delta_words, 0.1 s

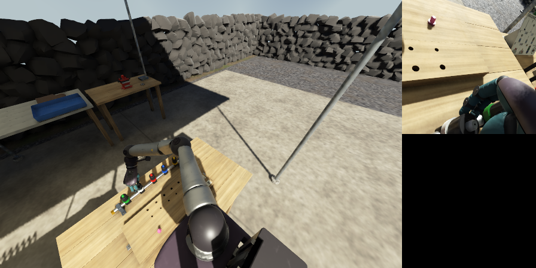R -395 818 403, 2 100 1, 0 1 -100, 22, tips 3 28 122, 25 64 125, 7 66 126, -10 43 56, -22 41 51. Base. Camera 884, 0 68 74, 100 0 0

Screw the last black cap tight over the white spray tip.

R left 1 ccw 6 close 14t521528490i497487495m499484493r500500500l500500500 B500500500
